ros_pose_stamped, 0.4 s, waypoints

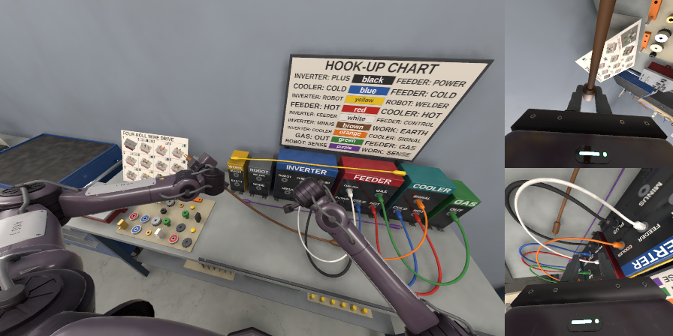R 566 -103 1102, 51 -35 -78, 77 60 23, 36. L 549 404 1191, 57 78 -27, -77 39 -50, 23. Base. Camera 136 20 1607, 71 24 -66, 32 -95 -1
right_pose: {position: {x: 0.5656, y: -0.1030, z: 1.1018}, orientation: {x: 0.447, y: 0.831, z: -0.037, w: 0.329}}
right_gripper: {position: 0.0355}
left_pose: {position: {x: 0.5486, y: 0.4036, z: 1.1912}, orientation: {x: -0.539, y: 0.588, z: 0.117, w: 0.592}}
left_gripper: {position: 0.0226}
base: {forward: 0.0000, left: 0.0000, turn_left: 0.000}

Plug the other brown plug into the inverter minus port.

right_pose: {position: {x: 0.5659, y: -0.0961, z: 1.1022}, orientation: {x: 0.446, y: 0.831, z: -0.039, w: 0.330}}
right_gripper: {position: 0.0361}
left_pose: {position: {x: 0.5488, y: 0.4113, z: 1.1888}, orientation: {x: -0.541, y: 0.588, z: 0.116, w: 0.590}}
left_gripper: {position: 0.0000}
base: {forward: 0.0046, left: 0.0914, turn_left: 0.000}
